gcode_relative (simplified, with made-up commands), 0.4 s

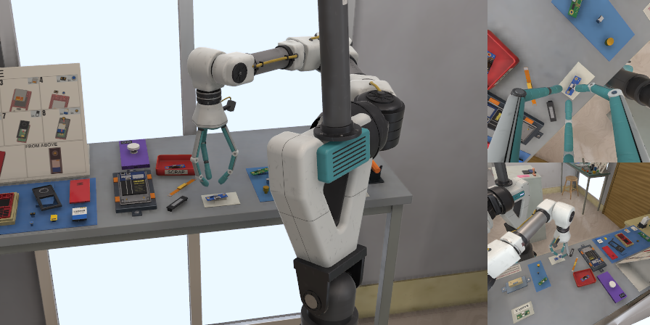R 433 -74 56, -6 4 -100, -91 42 7, 30, tips 0 -22 199, 19 11 200, -18 10 200. Base. Camera -672 978 901, 61 -64 -46, -72 -69 0

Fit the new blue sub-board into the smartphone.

G91 G1 X-10.2 Y2.1 Z-7.2 A0.0 B0.0 C0.0 S30.0
